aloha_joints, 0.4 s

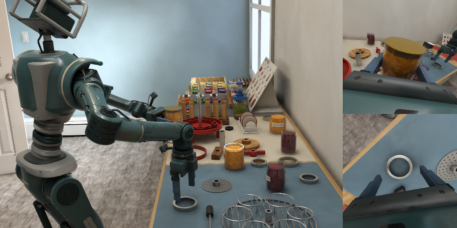R joints 110 118 -130 116 -109 74 -108, 215 -508 62, 0 0 -100, 93 38 0, 104. L joints 62 19 -93 81 21 14 -137, 500 -146 169, 25 -96 -9, -97 -25 0, 80. Torso joints 461. Base. Camera -621 -1451 699, 62 73 -28, 75 -66 -5
[1.088, 0.327, -1.625, 1.407, 0.365, 0.240, -2.392, 0.73, 1.911, 2.067, -2.277, 2.032, -1.905, 1.290, -1.886, 0.94, 0.461, 0.000, 0.000, 0.000]

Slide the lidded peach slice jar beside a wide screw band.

[1.089, 0.328, -1.622, 1.410, 0.364, 0.240, -2.392, 0.64, 1.865, 2.036, -2.289, 2.014, -1.900, 1.226, -1.872, 0.94, 0.462, 0.000, 0.000, 0.000]
